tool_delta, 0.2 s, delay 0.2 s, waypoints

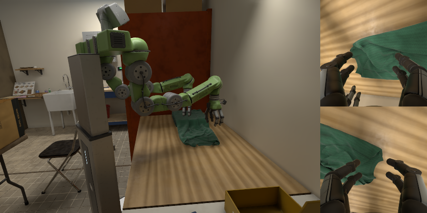R 331 382 1023, 0 100 0, 35 0 -94, 61, tips 18 -38 146, 18 38 147, -18 39 146, -18 -38 147. L 182 366 1172, -6 97 -25, 24 26 94, 99, tips 18 57 147, 18 -58 147, -18 -57 147, -18 57 147. Base. Camera 533, -1 25 97, 100 5 0

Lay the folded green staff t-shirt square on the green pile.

R500499500500500500499t500500500i500499500m500499500r500500500 L500501500500500500501t500499500i500500500m500501500r500500500 B497489517
